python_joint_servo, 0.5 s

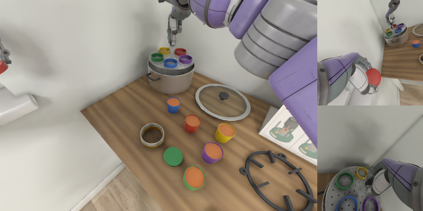R joints 128 1 -81 28 -106 66 -160, 747 -30 1065, 0 0 -100, 99 15 0, 15, tips 15 31 124, 24 61 125, 6 63 125, -10 43 56. L joints 105 92 -32 126 98 -92 31, 371 339 1151, 0 0 -100, -100 9 0, 52, tips 15 -14 124, 24 -81 125, 6 -81 126, -10 -43 56. Torso joints 391. Base. Head 3 47. Camera 178 4 1270, 68 3 -73, 5 -100 0
right.servo_j([2.229, 0.011, -1.416, 0.489, -1.853, 1.159, -2.787])
right.gripper.move(0.015)
right.move_thumb(0.015, 0.031, 0.124)
right.move_index(0.024, 0.061, 0.125)
right.move_middle(0.006, 0.063, 0.125)
right.move_ring(-0.010, 0.043, 0.056)
left.servo_j([1.826, 1.613, -0.556, 2.207, 1.708, -1.614, 0.549])
left.gripper.move(0.052)
left.move_thumb(0.015, -0.014, 0.124)
left.move_index(0.024, -0.081, 0.125)
left.move_middle(0.006, -0.081, 0.126)
left.move_ring(-0.010, -0.043, 0.056)
torso.move(0.391)
base.move(0.000, 0.000, 0.000)
head.move(0.045, 0.825)

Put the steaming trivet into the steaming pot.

right.servo_j([2.096, 0.089, -1.472, 0.657, -1.913, 1.050, -2.678])
right.gripper.move(0.000)
right.move_thumb(0.017, 0.049, 0.119)
right.move_index(0.022, 0.052, 0.122)
right.move_middle(0.006, 0.052, 0.121)
right.move_ring(-0.010, 0.042, 0.057)
left.servo_j([1.826, 1.614, -0.556, 2.207, 1.709, -1.613, 0.548])
left.gripper.move(0.037)
left.move_thumb(0.018, -0.051, 0.113)
left.move_index(0.021, -0.062, 0.122)
left.move_middle(0.006, -0.063, 0.121)
